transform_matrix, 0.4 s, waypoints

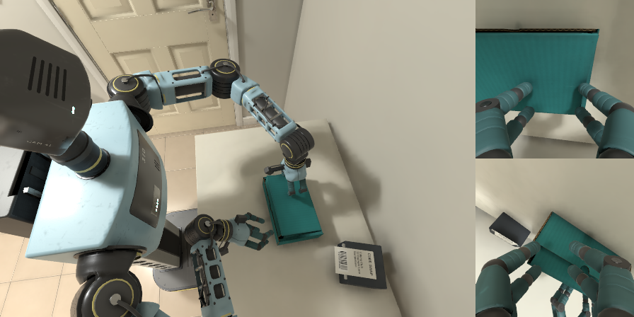R 382 -102 894, 79 -1 -62, -35 82 -45, 36, tips 18 -26 131, 19 26 131, -19 26 131, -19 -27 131. L 509 41 915, 8 -8 -99, -3 100 -8, 58, tips 18 38 131, 19 -37 131, -19 -36 131, -19 36 131. Base. Camera 324 -246 1659, 2 48 -88, 99 -13 -6
right matrix: -0.511 -0.346 0.787 0.382 -0.568 0.823 -0.007 -0.102 -0.645 -0.450 -0.617 0.894; gripper: 0.036; thumb: 0.018 -0.026 0.131; index: 0.019 0.026 0.131; middle: -0.019 0.026 0.131; ring: -0.019 -0.027 0.131
left matrix: -0.997 -0.033 0.077 0.509 -0.039 0.996 -0.079 0.041 -0.074 -0.081 -0.994 0.915; gripper: 0.058; thumb: 0.018 0.038 0.131; index: 0.019 -0.037 0.131; middle: -0.019 -0.036 0.131; ring: -0.019 0.036 0.131
base: 0.000 0.000 0.000

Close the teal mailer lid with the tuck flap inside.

right matrix: -0.268 -0.333 0.904 0.464 -0.933 0.324 -0.157 -0.178 -0.241 -0.885 -0.398 0.892
left matrix: -0.992 -0.040 0.122 0.486 -0.039 0.999 0.008 0.026 -0.122 0.003 -0.993 0.906; gripper: 0.057; thumb: 0.018 0.037 0.131; middle: -0.019 -0.037 0.131
